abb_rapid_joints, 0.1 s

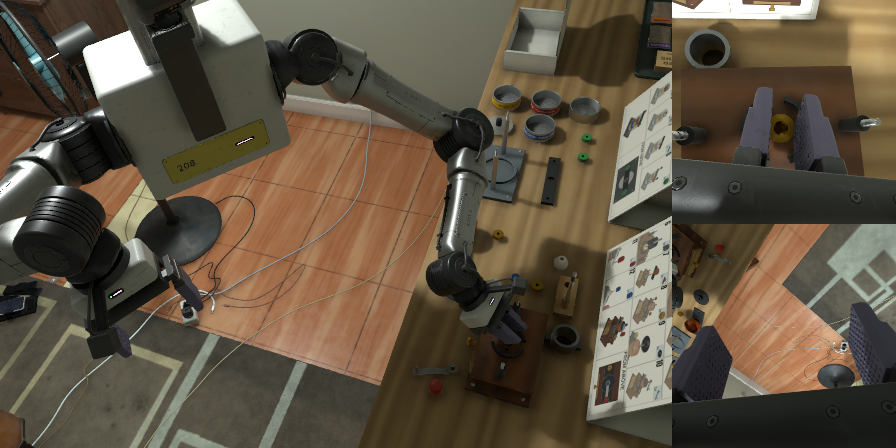R joints 110 40 -78 97 -75 98 60, 522 -168 587, 18 19 -96, 4 -98 -18, 94. L joints 32 47 -53 99 4 -74 -97, 575 371 132, 65 41 -64, 54 -84 0, 21. Torso joints 431. Camera 981 -41 1202, -60 17 -78, 42 90 -14
T_ROB_R: MoveAbsJ [110.3,39.9,-78.1,96.7,-74.7,97.5,60.1], vmax, fine, tool0;
T_ROB_R: g_MoveTo 94.0;
T_ROB_L: MoveAbsJ [32.2,47.1,-52.8,99.0,3.5,-74.2,-97.4], vmax, fine, tool0;
T_ROB_L: g_MoveTo 20.6;
Set_torso [431.1];

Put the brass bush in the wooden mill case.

T_ROB_L: MoveAbsJ [31.9,46.7,-53.1,98.3,3.0,-73.6,-97.1], vmax, fine, tool0;
T_ROB_L: g_MoveTo 0.0;
